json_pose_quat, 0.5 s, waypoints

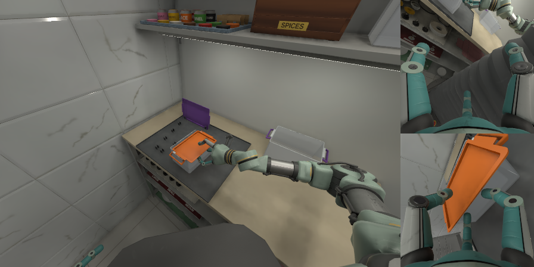R 566 -107 107, 70 56 -45, -35 -28 -89, 62, tips 0 -39 147, 33 19 146, -33 19 146. L 182 218 112, 52 -79 -32, -9 -43 90, 142, tips 0 82 147, 71 -41 147, -71 -41 147. Base. Camera 106 -14 640, 73 -12 -67, -17 -99 0
{"right": {"position": [0.566, -0.107, 0.107], "rotation": [0.474, -0.766, 0.369, -0.228], "gripper": 0.062, "thumb": [0.000, -0.039, 0.147], "index": [0.033, 0.019, 0.146], "middle": [-0.033, 0.019, 0.146]}, "left": {"position": [0.182, 0.218, 0.112], "rotation": [0.523, 0.807, 0.107, 0.253], "gripper": 0.142, "thumb": [0.000, 0.082, 0.147], "index": [0.071, -0.041, 0.147], "middle": [-0.071, -0.041, 0.147]}, "base": [0.000, 0.000, 0.000]}

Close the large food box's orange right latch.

{"right": {"position": [0.542, -0.127, 0.128], "rotation": [0.475, -0.768, 0.366, -0.226], "thumb": [0.000, -0.040, 0.147], "index": [0.034, 0.019, 0.146], "middle": [-0.034, 0.019, 0.146]}, "left": {"position": [0.181, 0.218, 0.112]}}
